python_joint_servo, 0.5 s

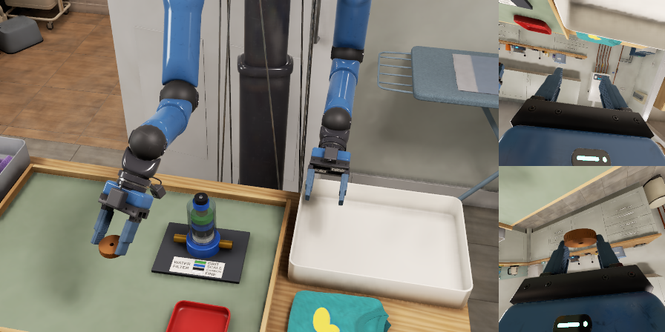R joints 6 22 91 -17 -71 22, 692 -341 244, 62 -34 -71, 48 88 0, 52. L joints -12 -25 117 1 -22 -1, 479 130 186, 92 -20 -35, 21 98 0, 70. Torso joints 832. Base. Camera 1516 -68 1134, -77 1 -64, 0 100 1
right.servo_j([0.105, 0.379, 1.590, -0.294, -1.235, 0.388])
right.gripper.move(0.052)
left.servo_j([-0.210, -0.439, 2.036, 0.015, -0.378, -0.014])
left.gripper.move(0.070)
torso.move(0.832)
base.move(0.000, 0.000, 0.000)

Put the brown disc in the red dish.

right.servo_j([0.102, 0.379, 1.590, -0.296, -1.237, 0.389])
right.gripper.move(0.042)
left.servo_j([-0.205, -0.439, 2.036, 0.029, -0.378, -0.027])
base.move(0.007, 0.022, 0.000)
